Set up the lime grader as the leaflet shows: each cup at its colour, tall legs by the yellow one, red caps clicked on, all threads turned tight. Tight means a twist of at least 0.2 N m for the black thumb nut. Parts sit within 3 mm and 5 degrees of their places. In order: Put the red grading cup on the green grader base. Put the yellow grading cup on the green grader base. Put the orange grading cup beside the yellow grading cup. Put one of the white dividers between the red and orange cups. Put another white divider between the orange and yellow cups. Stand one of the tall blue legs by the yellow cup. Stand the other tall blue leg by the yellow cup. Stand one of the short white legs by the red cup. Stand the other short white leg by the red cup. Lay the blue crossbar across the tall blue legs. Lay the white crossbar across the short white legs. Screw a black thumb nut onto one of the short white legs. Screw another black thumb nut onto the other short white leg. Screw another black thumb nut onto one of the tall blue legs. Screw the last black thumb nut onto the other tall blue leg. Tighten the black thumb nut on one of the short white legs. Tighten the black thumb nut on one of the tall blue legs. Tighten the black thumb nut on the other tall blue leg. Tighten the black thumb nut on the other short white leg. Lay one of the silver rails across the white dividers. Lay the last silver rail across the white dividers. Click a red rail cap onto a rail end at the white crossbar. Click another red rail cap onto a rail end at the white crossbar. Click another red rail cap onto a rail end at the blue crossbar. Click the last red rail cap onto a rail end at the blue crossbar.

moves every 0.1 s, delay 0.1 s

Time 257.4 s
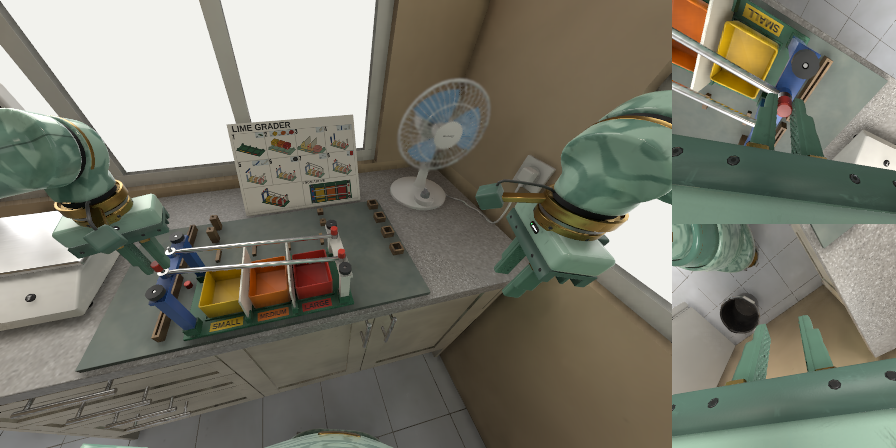C544 R569578297501600500520500598031e630537263 L421585309500600500412499453015e368533261

L501507500
L501505500
L500505499
L500507499500500500500
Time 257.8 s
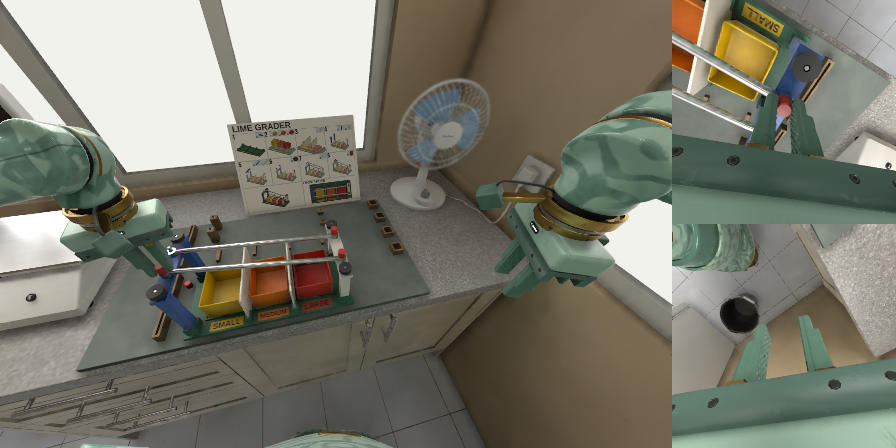C544 R569578297501600500520500598031e630537264 L421587309499600500412500453015e368533261

hold
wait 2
L500504499
L500502499
L500500499
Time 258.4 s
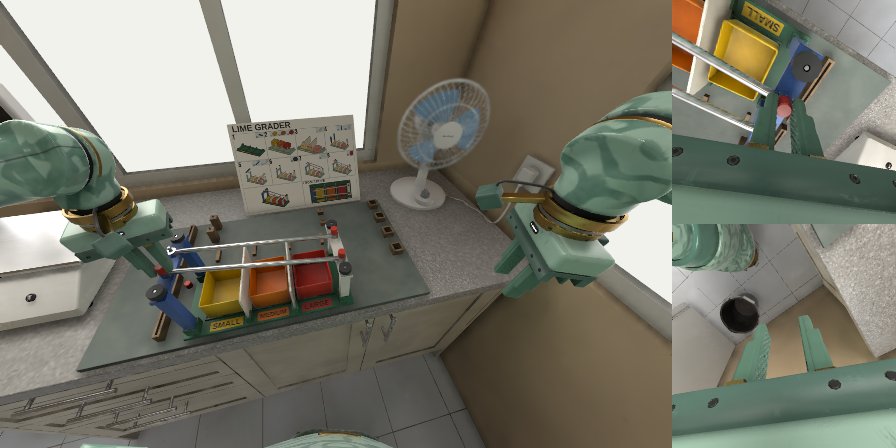C544 R569578297501600500520500598031e630537264 L421587309499600500412500453015e367533261

L500498499
hold
hold
L501498499500500500510
L501498499500500500509
